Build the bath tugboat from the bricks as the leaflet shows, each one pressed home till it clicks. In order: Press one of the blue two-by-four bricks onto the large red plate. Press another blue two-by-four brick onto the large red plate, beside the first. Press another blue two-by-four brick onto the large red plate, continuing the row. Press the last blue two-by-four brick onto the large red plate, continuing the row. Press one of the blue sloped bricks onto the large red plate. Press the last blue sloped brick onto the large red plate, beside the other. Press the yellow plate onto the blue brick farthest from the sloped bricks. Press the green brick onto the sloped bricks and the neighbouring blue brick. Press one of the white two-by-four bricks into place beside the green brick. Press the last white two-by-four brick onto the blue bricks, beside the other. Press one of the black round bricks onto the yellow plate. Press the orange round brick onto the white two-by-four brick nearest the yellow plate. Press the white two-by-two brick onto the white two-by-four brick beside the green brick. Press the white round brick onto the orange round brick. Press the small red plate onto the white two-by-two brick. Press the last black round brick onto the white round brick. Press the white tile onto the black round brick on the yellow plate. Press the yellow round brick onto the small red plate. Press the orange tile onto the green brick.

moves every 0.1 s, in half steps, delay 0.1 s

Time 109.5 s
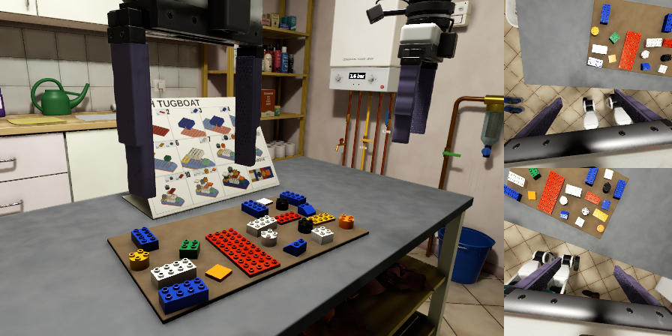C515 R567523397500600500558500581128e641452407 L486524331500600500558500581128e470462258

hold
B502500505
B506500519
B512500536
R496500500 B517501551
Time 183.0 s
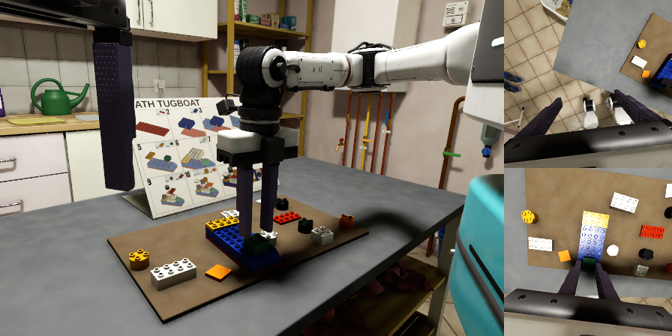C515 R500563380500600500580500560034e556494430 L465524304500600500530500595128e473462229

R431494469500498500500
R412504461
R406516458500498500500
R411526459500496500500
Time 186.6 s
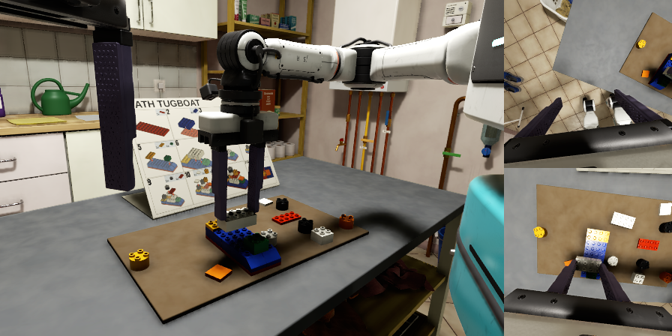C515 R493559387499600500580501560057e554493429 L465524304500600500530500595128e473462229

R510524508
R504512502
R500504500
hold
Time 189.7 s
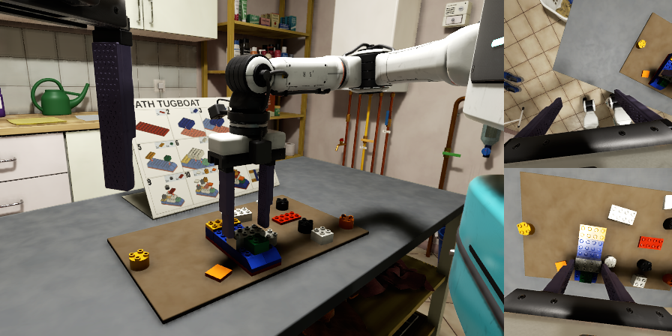C515 R496565387500600500580500560066e557494431 L465524304500600500530500595128e473462229

R492486549500504500500
R485496578499508498500
R484506600500510500500
R483516605500508500500
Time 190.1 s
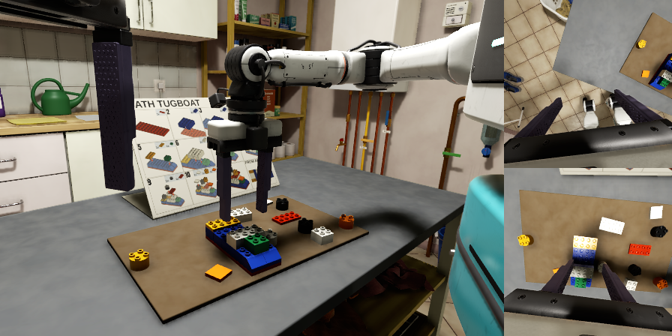C515 R494562398500600500582500557070e561493432 L465524304500600500530500595128e473462229

R482522601500508500500
R486526583503508501500
R491528563503506501500
R494524538
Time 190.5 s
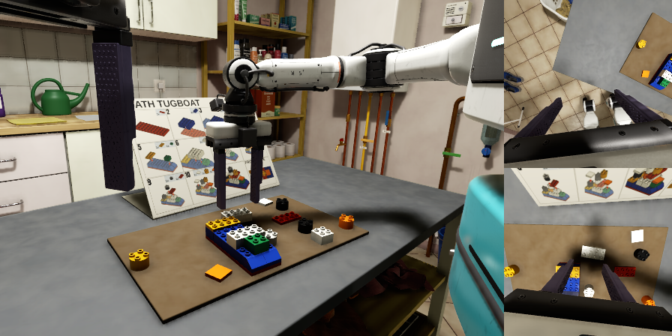C515 R490566419500600499586500551070e564494432 L465524304500600500530500595128e473462229

R497516518
hold
hold
hold
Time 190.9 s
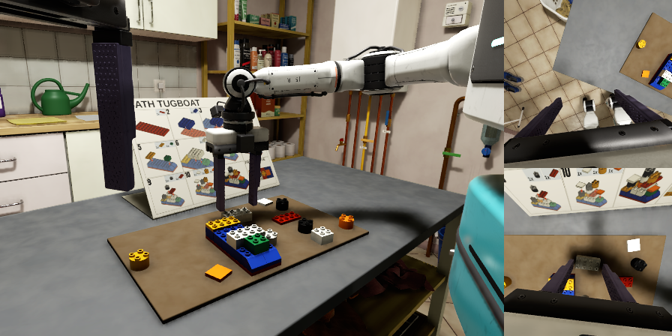C515 R489570424500600500586500550070e564495432 L465524304500600500530500595128e473462229

R500510500
R500520500
R500518500
R500508500
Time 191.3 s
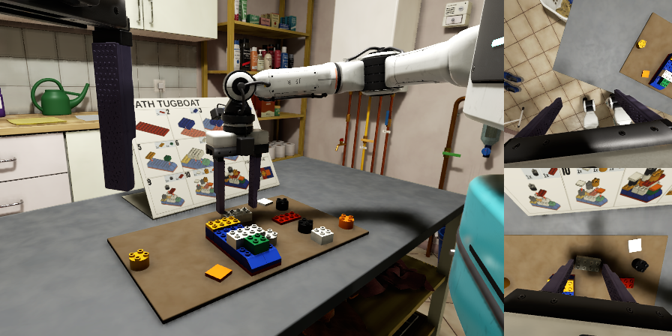C515 R489572424500600500586500550070e563496432 L465524304500600500530500595128e473462229

hold
hold
R499502498500500500460
R500502500500500500460
R500500500500500500460
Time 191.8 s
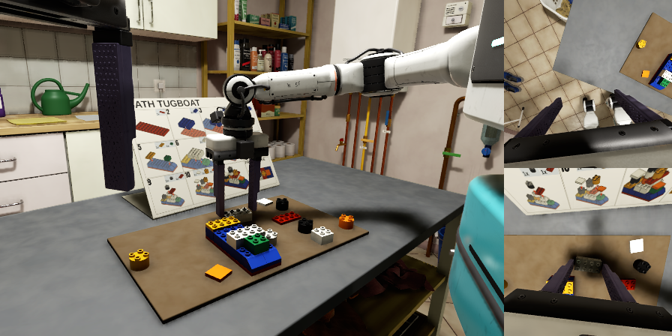C515 R489573424500600500586500550068e563496432 L465524304500600500530500595128e473462229

R500500500500500500460
R500500500500500500490
R500500500500500500490
R500490500500500500490
R499472498
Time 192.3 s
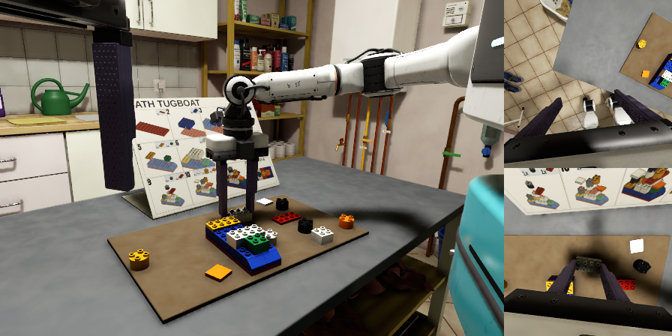C515 R489573424500600500586500550057e563496432 L465524304500600500530500595128e473462229

R500454488
R502442471500496500500e504476502
R500444449500494500500
R501460427499492498500
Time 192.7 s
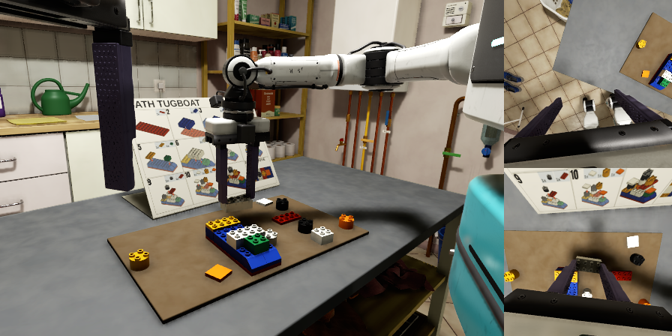C515 R489562420499600500585500552057e564493432 L465524304500600500530500595128e473462229

R503482417499490498500
R503500417500490500500
R501512427498492501500
R501520442497494499500
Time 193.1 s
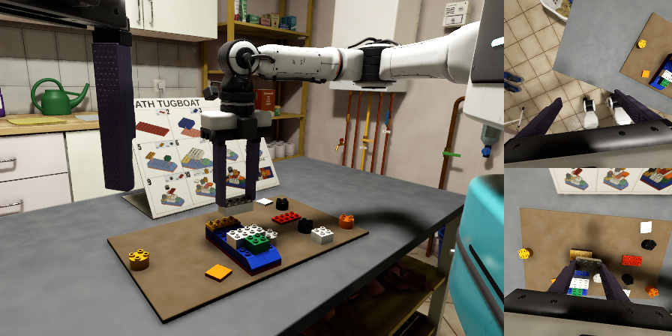C515 R490559402500600501582500558057e560492431 L465524304500600500530500595128e473462229

R500520461499496498500
R500516477500496500500
hold
hold
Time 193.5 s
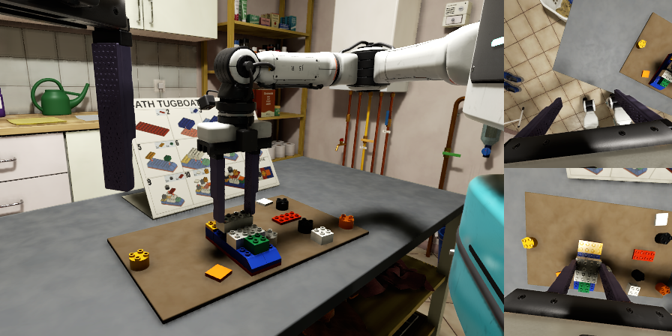C515 R490563395500600500580500560057e556494430 L465524304500600500530500595128e473462229

R500502500
hold
hold
R503506498
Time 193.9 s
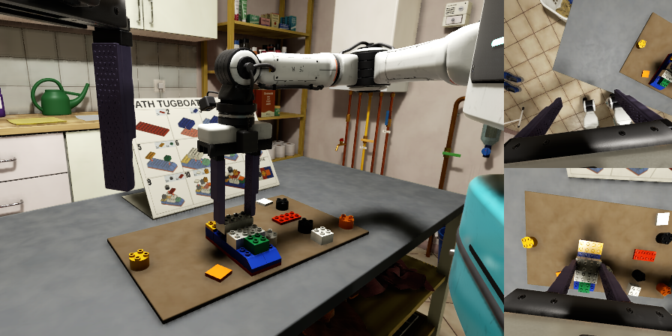C515 R490563395500600500580500560057e556494430 L465524304500600500530500595128e473462229

R507514496
R504514495
R500508496
R501502495
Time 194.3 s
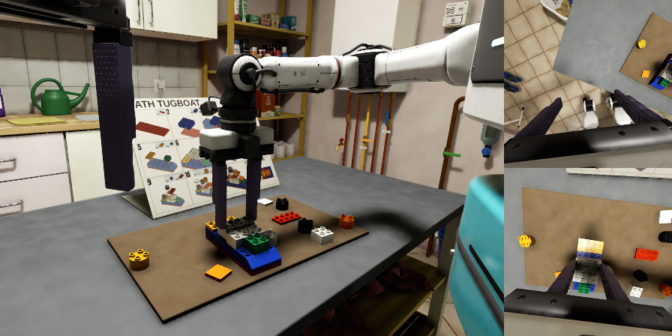C515 R491566394500600500580500560057e557495430 L465524304500600500530500595128e473462229

hold
R501502502
R501504506
R500518504
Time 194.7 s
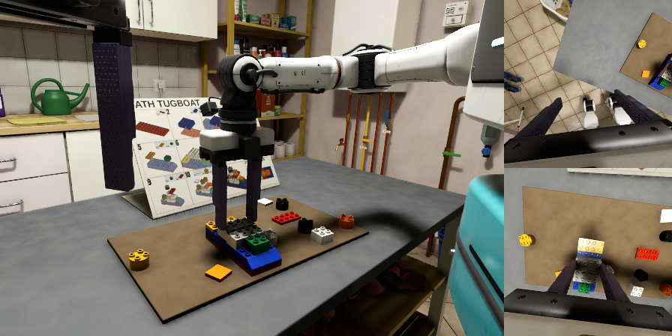C515 R491566393500600500580500560057e557495430 L465524304500600500530500595128e473462229

R499530503
R498532501
hold
R501526502
hold
